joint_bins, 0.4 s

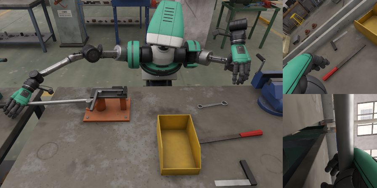R joints -29 128 -25 36 -113 -35 -133, 622 -807 45, 44 -63 -65, 90 33 29, 22, tips 16 28 125, 21 65 125, 4 65 125, -12 65 122, -27 68 109. L joints 120 46 -42 91 69 -115 32, 565 263 242, 1 0 -100, -100 -1 -1, 96, tips 15 12 123, 21 -106 124, 4 -106 125, -13 -107 122, -28 -104 102. Torso joints 75. Camera 1270 -163 707, -77 1 -64, 1 100 0

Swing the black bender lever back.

128 128 128 128 128 128 128 18 128 128 128 128 128 128 128 128 128 128 128 128 128 128 128 128 128 128 128 128 128 128 255 128 128 128 128 128 128 128 128 128 128 128 128 128 128 128 128
